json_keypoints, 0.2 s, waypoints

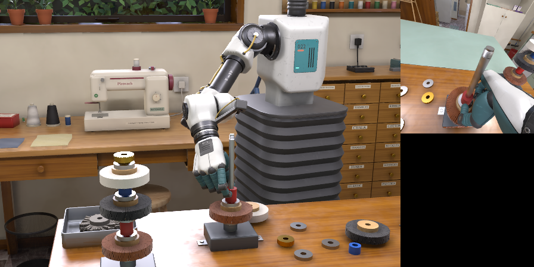R 580 -471 117, 20 36 -91, 88 -48 0, 21, tips 17 22 107, 17 72 108, 6 44 68, -10 42 59, -22 41 53. Base. Camera 1610 -899 551, -92 31 -25, 32 95 0
{"arm": {"points": [556.7, -514.0, 226.2, 562.6, -461.1, 116.7, 598.3, -480.7, 116.8], "thumb": [16.7, 22.0, 106.7], "index": [16.6, 71.9, 107.8], "middle": [6.4, 43.5, 68.1], "ring": [-10.3, 41.6, 59.3], "little": [-21.9, 40.6, 53.4]}, "base": [0.0, 0.0, 0.000]}

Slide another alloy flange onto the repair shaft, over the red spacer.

{"arm": {"points": [556.8, -513.9, 300.1, 563.0, -461.1, 190.7, 598.3, -480.5, 190.8], "thumb": [17.0, 21.9, 106.5], "index": [16.4, 72.3, 107.7], "middle": [6.4, 43.6, 73.5], "ring": [-10.2, 41.6, 64.7], "little": [-20.7, 38.5, 58.2]}, "base": [-0.5, 0.7, 0.000]}
